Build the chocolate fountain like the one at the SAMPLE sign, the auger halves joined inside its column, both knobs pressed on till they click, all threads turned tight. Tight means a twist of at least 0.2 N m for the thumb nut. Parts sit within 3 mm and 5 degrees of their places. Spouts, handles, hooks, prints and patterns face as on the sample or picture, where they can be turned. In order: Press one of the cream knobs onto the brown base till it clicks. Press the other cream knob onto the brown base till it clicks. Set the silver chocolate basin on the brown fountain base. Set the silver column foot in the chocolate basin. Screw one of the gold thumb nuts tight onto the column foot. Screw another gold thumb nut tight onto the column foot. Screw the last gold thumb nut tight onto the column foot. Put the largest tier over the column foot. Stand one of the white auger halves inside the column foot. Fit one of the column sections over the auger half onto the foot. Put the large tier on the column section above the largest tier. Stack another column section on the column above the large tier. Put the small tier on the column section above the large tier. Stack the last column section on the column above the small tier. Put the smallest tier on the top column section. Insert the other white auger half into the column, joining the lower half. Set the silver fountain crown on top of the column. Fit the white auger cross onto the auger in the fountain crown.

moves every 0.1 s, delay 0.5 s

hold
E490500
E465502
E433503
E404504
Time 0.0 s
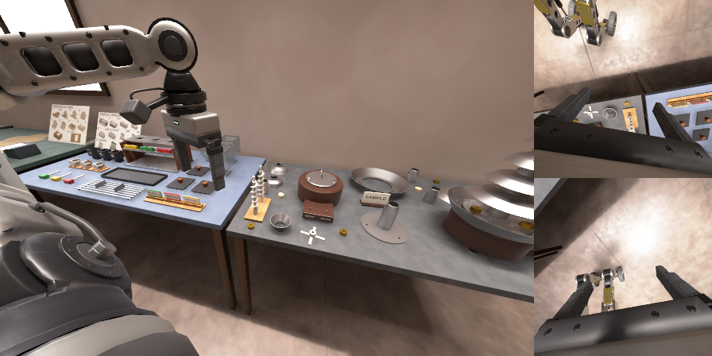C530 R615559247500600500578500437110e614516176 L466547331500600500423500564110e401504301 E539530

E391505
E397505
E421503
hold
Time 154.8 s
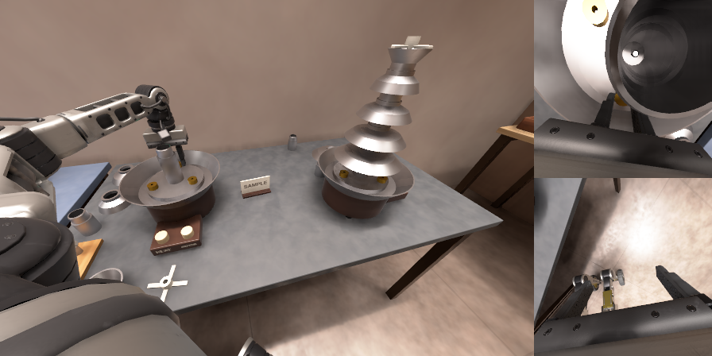C538 R611556264500600500586500449110e620513193 L423586376500600501403500475029e396536308 E531538

L492499503
L496500487
L503500477
L506500483
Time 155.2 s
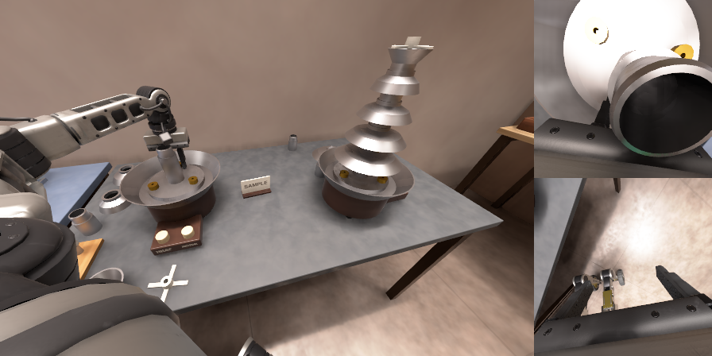C538 R611556264500600500586500448110e620513193 L424586377499600500403499474029e399537311 E531538

L507500496
L504500513
L497500522
L494500516
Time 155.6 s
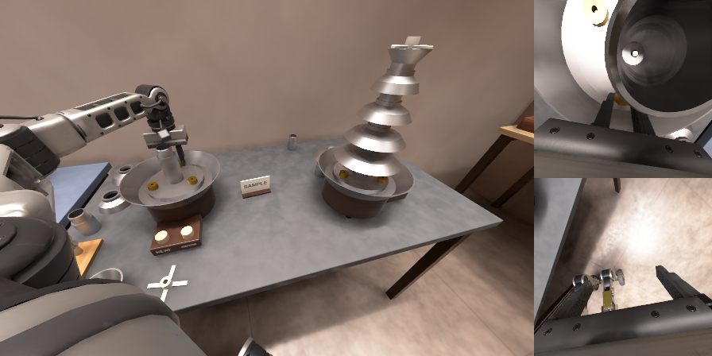C538 R611556264500600500586500449110e620513193 L423586376500600501403500475029e396535308 E531538

L491500503
L496500487
L502500477
L506500483
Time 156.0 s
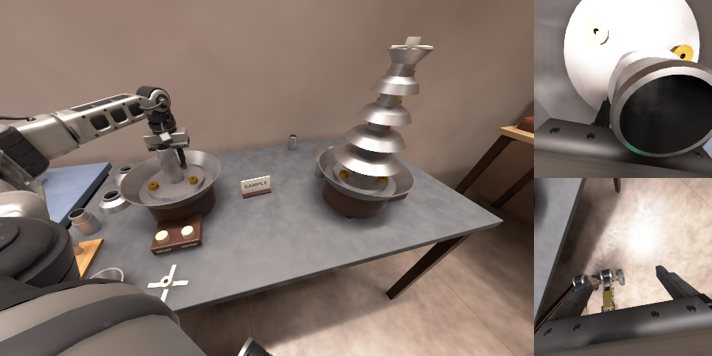C538 R611556264500600500586500448110e620513193 L424586377499600500403499474029e399536311 E531538

L507500497
L504500513
L497500522
L494500516
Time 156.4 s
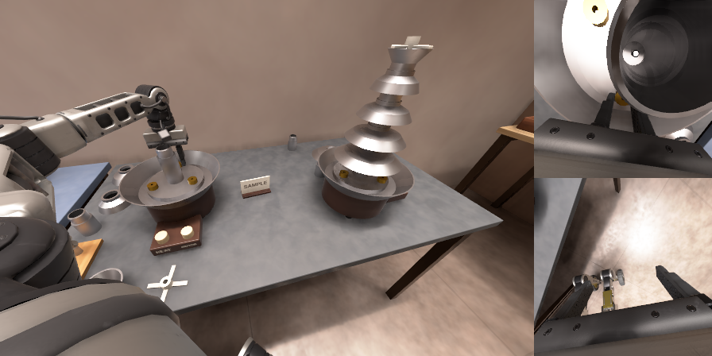C538 R611556264500600500586500449110e620513193 L423586376500600501403500474029e396535308 E531538

L491500502
L496500487
L502500477
L506500483
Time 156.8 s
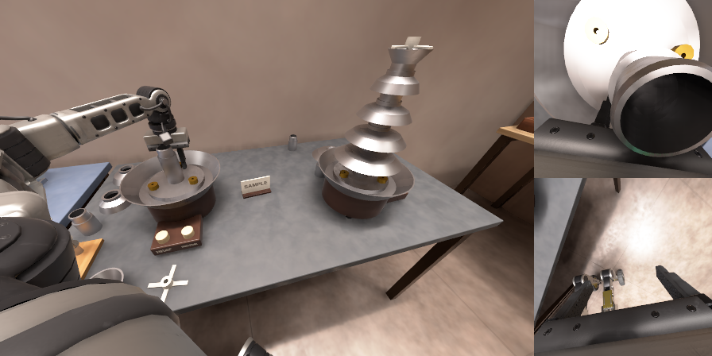C538 R611556264500600500586500448110e620513193 L424586377499600500403499474029e399537311 E531538

L508500497
L503500513
L497500522
L493500516
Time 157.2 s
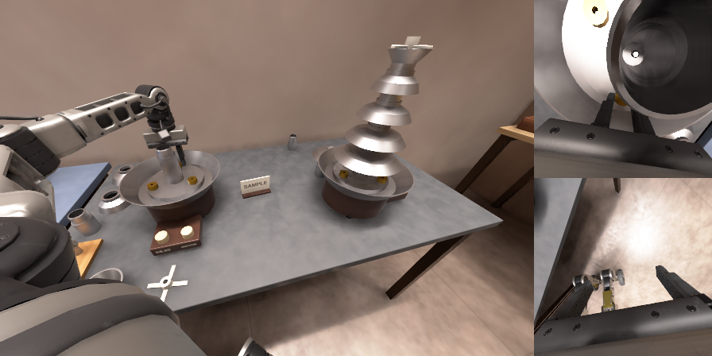C538 R611556264500600500586500449110e620513193 L423586376500600501403500474029e396535308 E531538

L492500503
L496500487
L503500477
L506500483
